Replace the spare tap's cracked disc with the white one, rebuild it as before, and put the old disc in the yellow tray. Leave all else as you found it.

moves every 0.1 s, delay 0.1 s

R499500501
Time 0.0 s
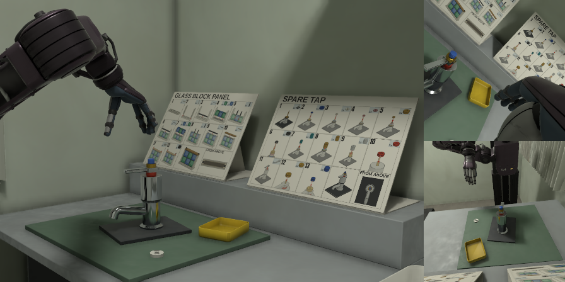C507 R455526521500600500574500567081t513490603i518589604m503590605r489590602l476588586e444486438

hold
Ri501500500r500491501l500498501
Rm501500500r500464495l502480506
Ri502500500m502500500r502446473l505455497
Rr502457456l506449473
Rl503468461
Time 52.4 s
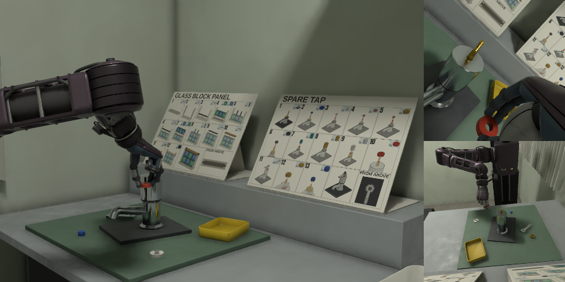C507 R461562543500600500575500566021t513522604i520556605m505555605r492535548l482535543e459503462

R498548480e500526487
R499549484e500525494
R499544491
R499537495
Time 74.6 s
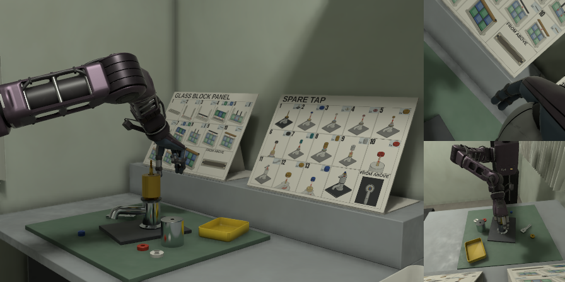C507 R471560584500600500564500577061t515506605i520580606m505580605r492534555l482532550e455497500

R482500500t503491499e497493502
R483499496t500490499
R485499492t497490499
R489499488t495491499
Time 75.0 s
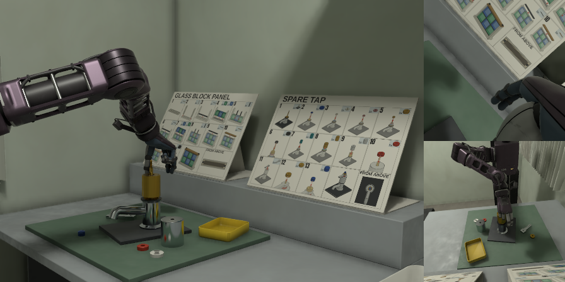C507 R465560584500600500564500577066t520502605i520580606m505580605r492534555l482532550e454495501

R493500486t494493499
R496499485t494496499
R500499486t494499499
R504499487t495502500
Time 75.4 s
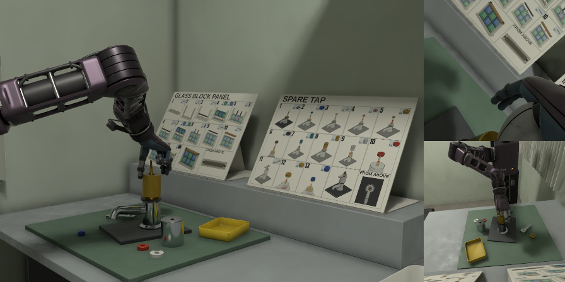C507 R463560578500600500564500577075t515493604i520580606m505580605r492534555l482532550e455494496

R507499489t496503500
R510499492t497504500
R512499495t499505500
R513500499t500505501
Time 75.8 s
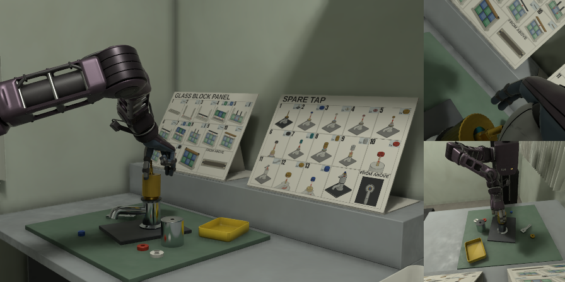C507 R466560573500600500564500577072t510495603i520580606m505580605r492534555l482532550e456494491

R514499504t501504501
R512499508t502504501e499501506
R509499511e498501510
R505499514t504503501e497501513
